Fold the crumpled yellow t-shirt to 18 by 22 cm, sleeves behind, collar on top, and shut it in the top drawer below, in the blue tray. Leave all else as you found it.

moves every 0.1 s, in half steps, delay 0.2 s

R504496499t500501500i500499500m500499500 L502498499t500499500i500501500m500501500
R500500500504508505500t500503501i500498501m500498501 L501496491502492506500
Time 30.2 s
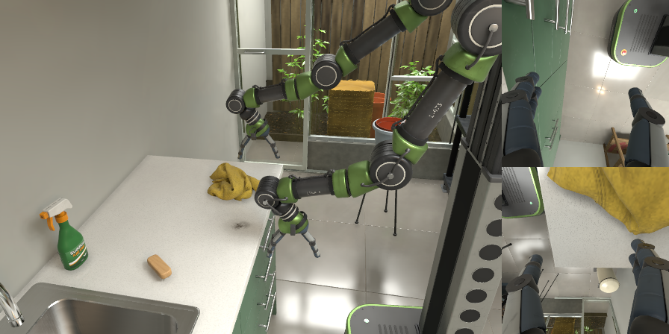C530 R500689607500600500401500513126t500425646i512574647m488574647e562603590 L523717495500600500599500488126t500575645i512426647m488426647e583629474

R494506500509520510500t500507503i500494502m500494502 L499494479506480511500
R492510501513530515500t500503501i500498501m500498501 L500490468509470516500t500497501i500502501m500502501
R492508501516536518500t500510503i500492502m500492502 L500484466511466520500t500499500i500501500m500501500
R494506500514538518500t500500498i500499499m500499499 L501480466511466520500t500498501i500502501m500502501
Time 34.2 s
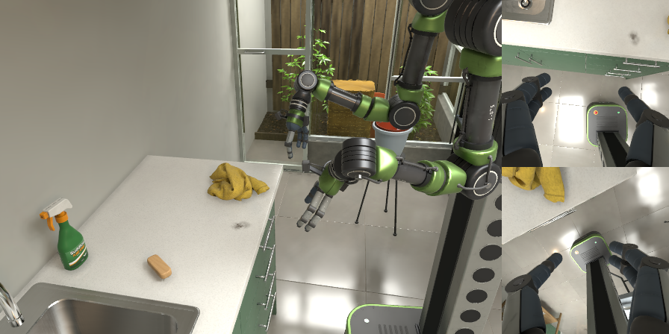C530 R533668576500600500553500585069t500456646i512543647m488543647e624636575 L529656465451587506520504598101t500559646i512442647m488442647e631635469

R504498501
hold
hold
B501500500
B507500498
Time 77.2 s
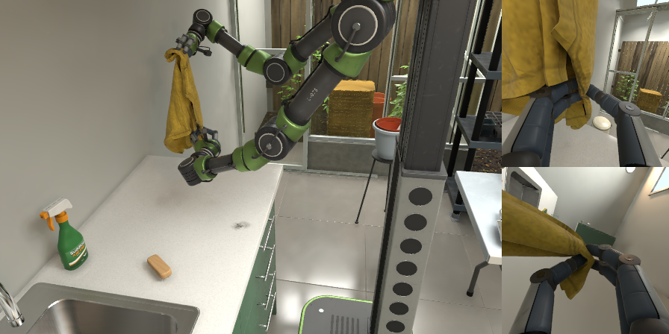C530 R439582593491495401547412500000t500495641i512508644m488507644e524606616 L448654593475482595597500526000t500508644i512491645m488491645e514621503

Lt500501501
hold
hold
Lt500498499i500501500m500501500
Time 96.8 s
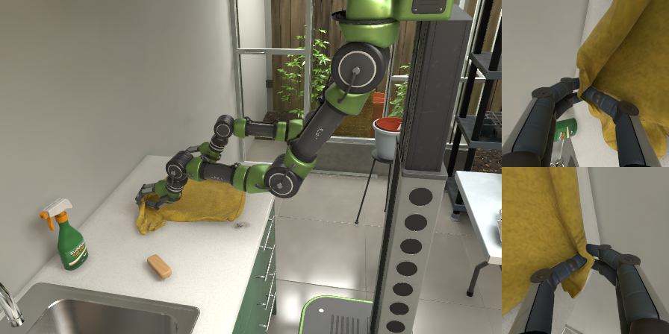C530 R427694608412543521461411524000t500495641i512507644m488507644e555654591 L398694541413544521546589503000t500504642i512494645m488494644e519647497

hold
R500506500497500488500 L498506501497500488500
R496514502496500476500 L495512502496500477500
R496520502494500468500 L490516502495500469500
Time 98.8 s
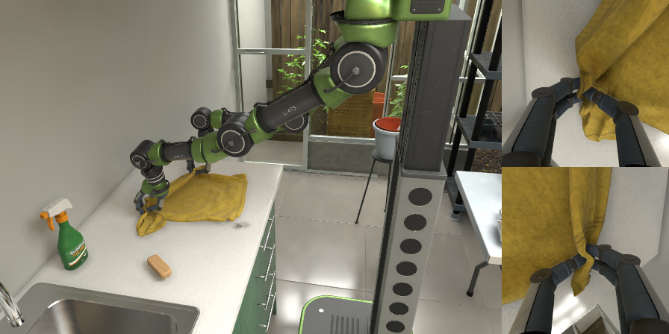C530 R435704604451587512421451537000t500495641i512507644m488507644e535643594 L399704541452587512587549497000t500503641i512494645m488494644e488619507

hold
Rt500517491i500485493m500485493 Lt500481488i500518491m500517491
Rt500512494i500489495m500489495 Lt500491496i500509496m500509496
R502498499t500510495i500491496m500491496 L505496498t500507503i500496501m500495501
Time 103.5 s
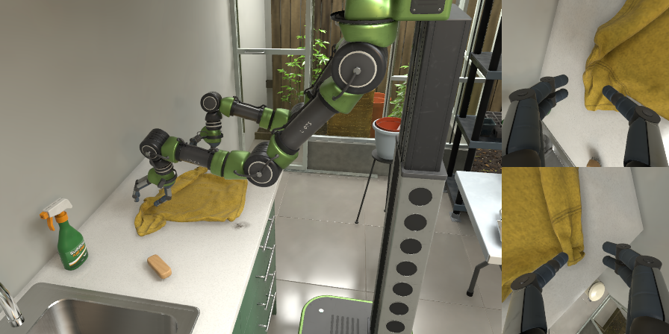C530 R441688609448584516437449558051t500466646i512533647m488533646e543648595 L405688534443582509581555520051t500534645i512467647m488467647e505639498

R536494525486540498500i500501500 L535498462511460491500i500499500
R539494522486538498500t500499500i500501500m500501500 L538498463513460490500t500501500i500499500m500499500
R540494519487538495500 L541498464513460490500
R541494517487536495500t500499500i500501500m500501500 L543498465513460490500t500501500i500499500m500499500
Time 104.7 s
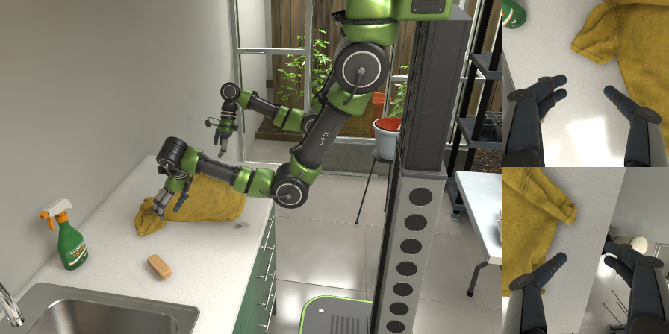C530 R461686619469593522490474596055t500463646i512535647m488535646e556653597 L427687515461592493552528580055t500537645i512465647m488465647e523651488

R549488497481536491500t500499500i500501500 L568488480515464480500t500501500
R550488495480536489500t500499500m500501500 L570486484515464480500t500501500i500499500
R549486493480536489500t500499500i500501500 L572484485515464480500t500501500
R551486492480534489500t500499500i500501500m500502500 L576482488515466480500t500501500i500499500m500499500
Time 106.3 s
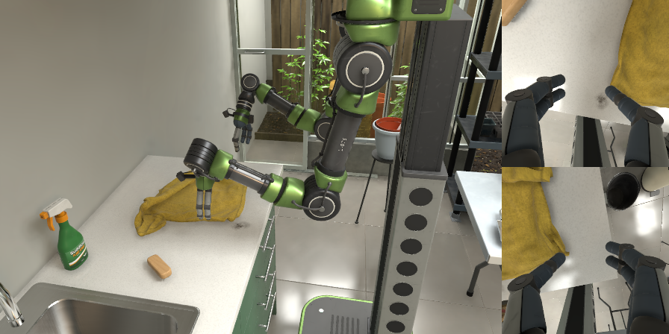C530 R483681616491600502540502592059t500461646i512537647m488538646e568657596 L458681508492600502506499600059t500539645i512463647m488462647e541657482

R502562499e502552499 L500562500e502552499
R502556499e500552500 L502558499e502552499
R502550499e498550501 L502550499e500552500
R502538499e495550502 L504540498e496550500
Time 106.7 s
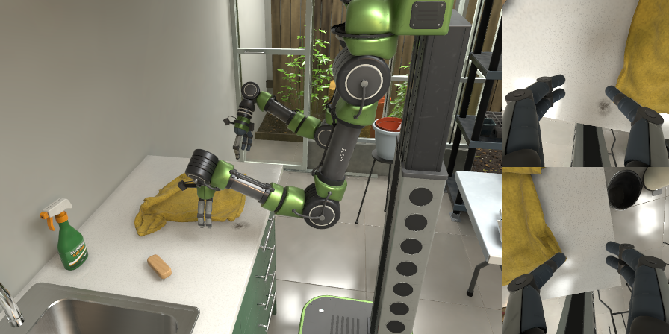C530 R483691616492600502540502592059t500461646i512537647m488538646e568665596 L457690508492600502506499600059t500539645i512463647m488462647e542665482

R502522499e493536503 Le494538501
L502508499
hold
hold
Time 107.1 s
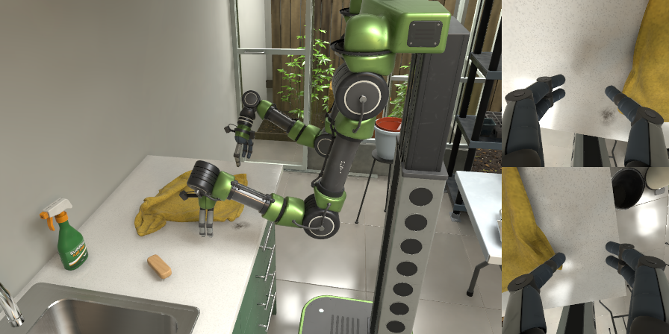C530 R483698616491600502540502592059t500461646i512537647m488538646e568673596 L458698508492600502506499600059t500539645i512463647m488462647e541674482

hold
R473492495497510503500t500501500i500499500m500499500
R440482490493520508500m500500501
R418474484489528509500t500505499i500497499m500497500
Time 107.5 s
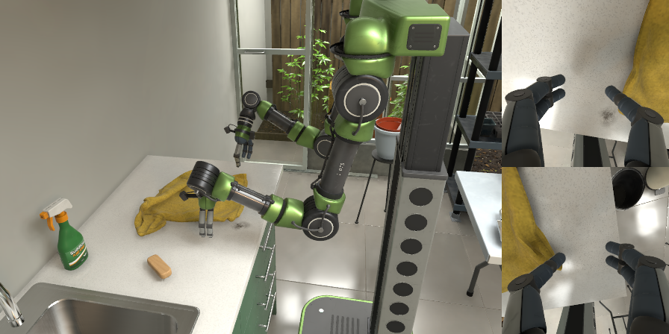C530 R483698616491600502540502592059t500461646i512537647m488538646e568674596 L458698508492600502506499600059t500539645i512463647m488462647e541674482

R411470483490530511500t500503500i500497500m500497500
R413470482490530511500t500504500i500496500m500496500
R413470482490530511500t500509498i500492499m500492499
R414472480489530514500t500502500i500499500m500499500
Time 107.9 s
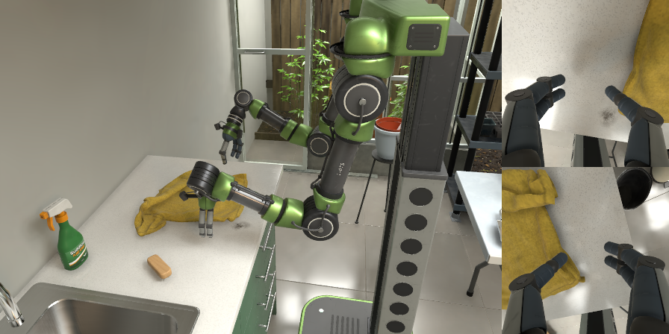C530 R469694614486599498554509584053t500465645i512535646m488536646e561672598 L457698508492600502506499600059t500539645i512463647m488462647e541674482

R413478478488530512500t500499500m500499500
R414486471488528512500
R412492465487528510500
R414500460487526510500
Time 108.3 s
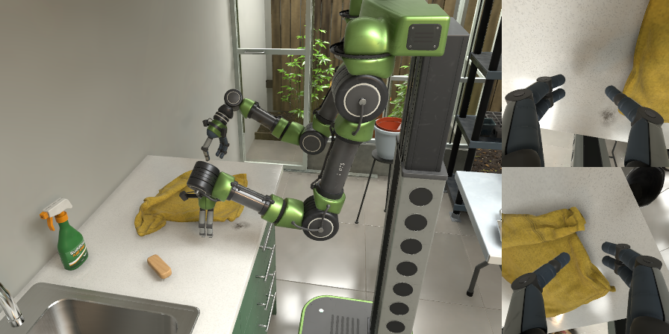C530 R453690610479598494567518572048t500468645i512532646m488532646e554670599 L458698508492600502506499600059t500539645i512463647m488462647e541674482

R412502456486524508500
R412506456486524508500
R413506454486524508500
R413506454484524509500
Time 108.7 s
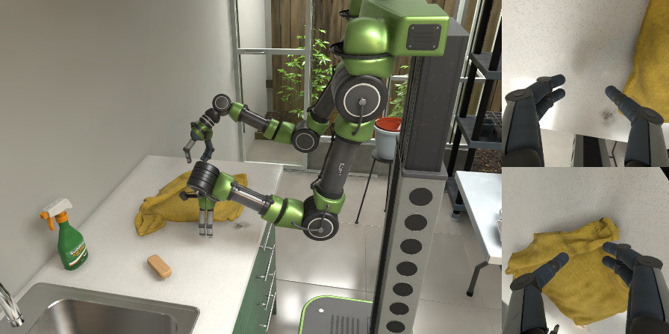C530 R437690603473596490576527558049t500467645i512533646m488533646e546667598 L457698508492600502506499600059t500539645i512463647m488462647e541674482

R414508456485524511500
R421510457487526510500
R431514463486524508500
R450522472492516506500
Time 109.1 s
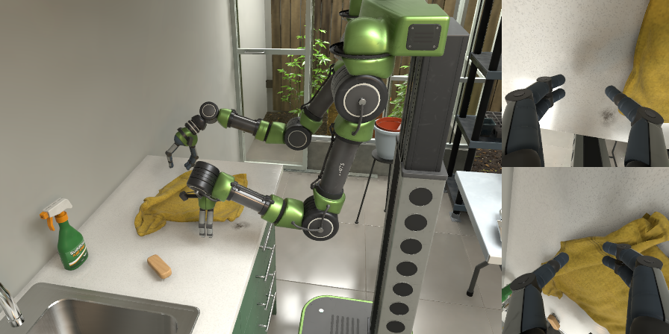C530 R421691596467593486582536544049t500466645i512533646m488533646e538663596 L457698508492600502506499600059t500539645i512463647m488462647e541674482

R468532482495508504500
R482536490
R494538496
R500534500
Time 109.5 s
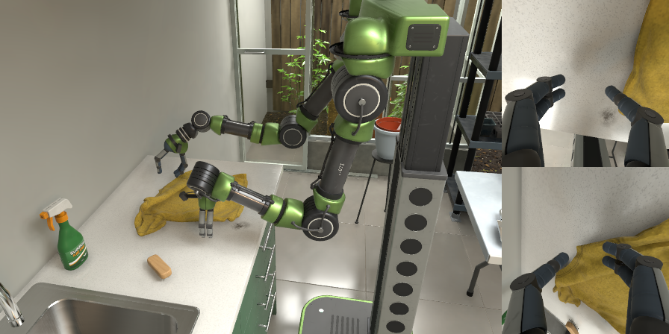C530 R411696591463592485585540534049t500466645i512533646m488533646e533660594 L457698508492600502506499600059t500539645i512463647m488462647e541674482

R504528500
R504520500
R504516500
hold
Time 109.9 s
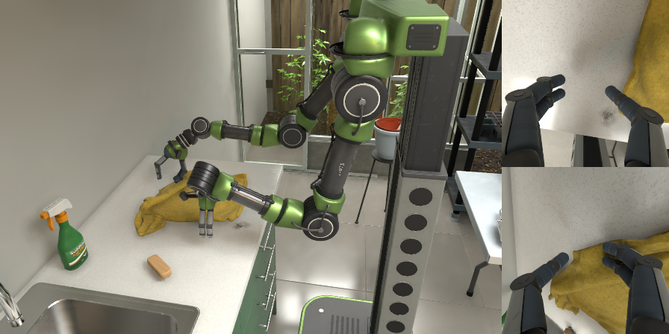C530 R411702591462591485585541534049t500466645i512533646m488533646e533659594 L458698508492600502506499600059t500539645i512463647m488462647e541674482

hold
Rm500501500
hold
hold
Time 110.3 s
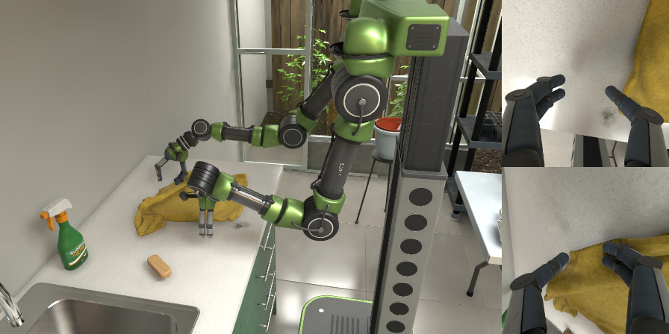C530 R411703591462591485585541534049t500466645i512533646m488532646e533660594 L458698508492600502506499600059t500539645i512463647m488462647e541674482

R500500500
R498502501
R494502505498502501500m500501501
R488500508499502503500
R483498512498504505500m500502501
R482498513
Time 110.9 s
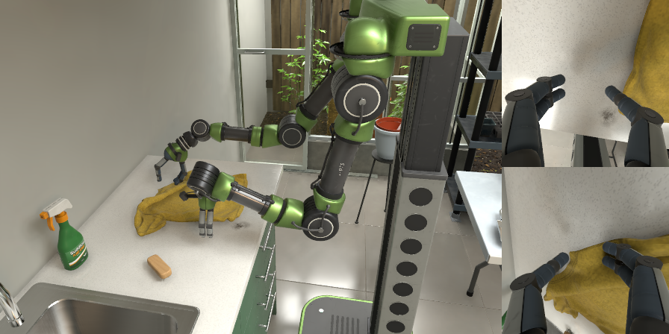C530 R410704591462591485585541533049t500466645i512533646m488532646e532659594 L458698508492600502506499600059t500539645i512463647m488462647e541674482

R482498513498504505500
R483498510
R483498510498504505500
R481498511
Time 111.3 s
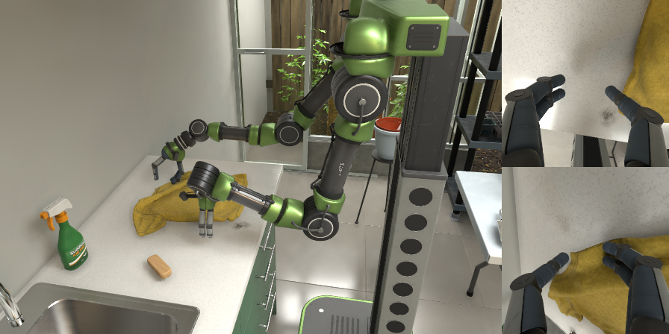C530 R407703593460590485585543531049t500466645i512533646m488533647e530657595 L457698508492600502506499600059t500539645i512463647m488462647e541674482

R482498513498504505500
R483498512500504504500
R490498507m500501500
hold
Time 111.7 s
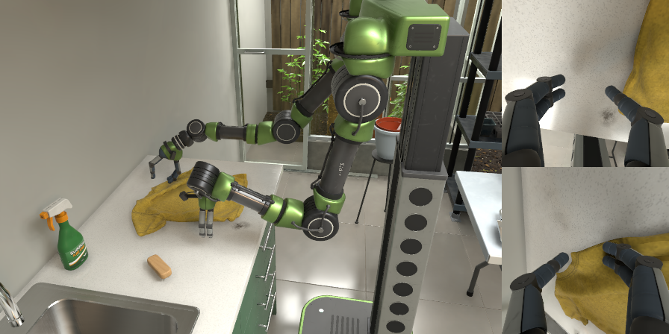C530 R403703595457589485584546529050t500466645i512533646m488533647e528655596 L458698508492600502506499600059t500539645i512463647m488462647e541674482

hold
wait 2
R494498505499502503500
R485498511498506505500
R479498516497506508500
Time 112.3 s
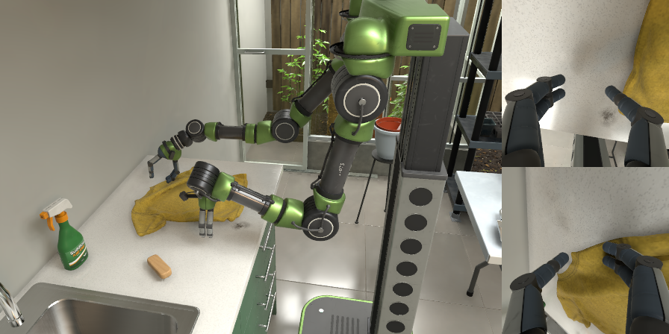C530 R402703596456589485584546529050t500466645i512533646m488533647e527655596 L458698508492600502506499600059t500539645i512463647m488462647e541674482

R477498517497508508500
R477498517499508507500
R479496516499508507500
R479496516499508507500m500502499
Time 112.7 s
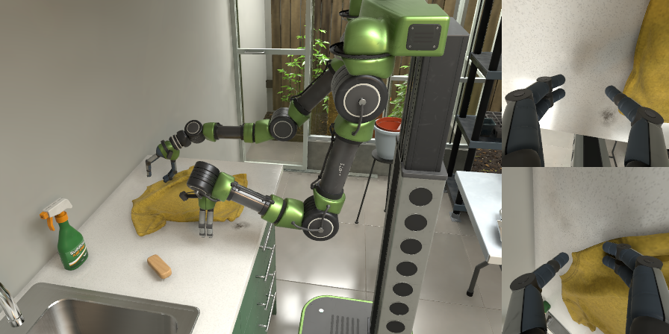C530 R398703598453587485583549525049t500466645i512533646m488533647e524653597 L458698508492600502506499600059t500539645i512463647m488462647e541674482

R479496516499508507500
R477498517499508507500m500502500
R479498516499508507500
R479496516499508507500
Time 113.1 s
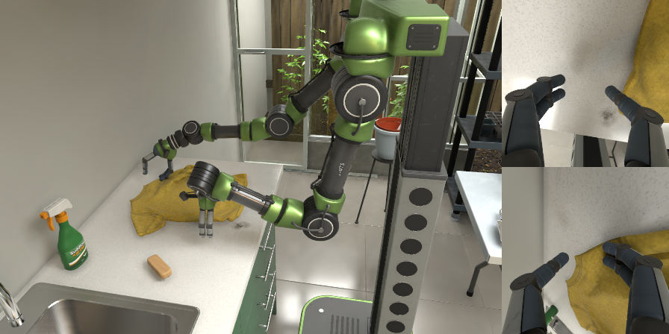C530 R394703601449585487582553521050t500466645i512533646m488534646e522650598 L458698508492600502506499600059t500539645i512463647m488462647e541674482

R481496515499508507500
R488496512m500500501
R496498506
hold
